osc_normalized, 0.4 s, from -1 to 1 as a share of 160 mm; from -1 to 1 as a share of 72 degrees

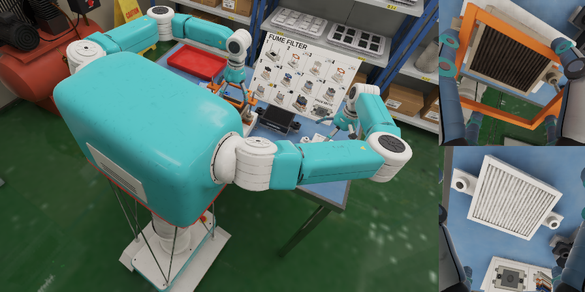R 529 -413 116, 1 1 -100, 28 96 1, 126, tips 0 -86 114, 86 0 114, 0 86 114, -87 0 114. L 421 4 179, -1 0 -100, 99 -16 -1, 110, tips 0 62 125, 73 0 123, 0 -62 124, -72 0 122. Base. Camera -266 -366 836, 53 31 -79, 57 -82 6

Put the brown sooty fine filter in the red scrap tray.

[0.000, 0.000, 0.000, 0.000, 0.000, 0.000, -1.00, 0.000, 0.000, 0.000, 0.000, 0.000, 0.000, 0.000, 0.000, 0.000, 0.000, 0.000, 0.000, -0.006, -0.003, 0.338, 0.000, 0.000, 0.000, -0.51, 0.000, 0.000, 0.000, 0.000, 0.000, 0.000, 0.000, 0.000, 0.000, 0.000, 0.000, 0.000, 0.000, 0.000, 0.000]
